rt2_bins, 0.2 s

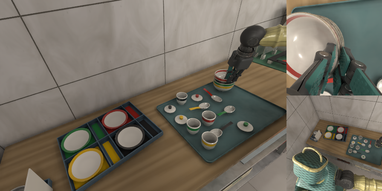R 592 -587 114, 21 -12 -97, -83 50 -24, 9. Base. Camera 299 162 559, 68 -43 -59, -60 -79 -11

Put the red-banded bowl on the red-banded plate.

0 128 128 130 128 128 128 254 128 128 128
